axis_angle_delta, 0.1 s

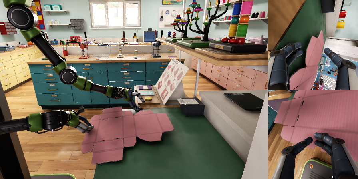R 417 19 16, 61 40 -69, 36 -91 -22, 3, tips 0 -10 143, 12 11 145, -12 10 144. L 709 191 50, 67 -63 -40, 24 -33 91, 58, tips 0 39 145, 12 -37 146, -12 -35 146. Base. Camera 642 -750 514, 2 94 -35, 100 -3 -1

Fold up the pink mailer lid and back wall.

right position: 0.1 0.0 -0.1; rotation: 0.33 0.91 0.23 0.1; gripper: 0.0; thumb: 0.0 0.6 -0.2; index: 0.0 -0.4 -0.1; middle: 0.0 -0.3 -0.1
left position: 1.2 -2.6 -0.2; rotation: 0.12 0.85 -0.51 0.1; gripper: 6.0; thumb: 0.0 0.0 0.0; index: 0.0 0.0 0.0; middle: 0.0 -0.3 0.0
base: 0.0 0.0 0.0
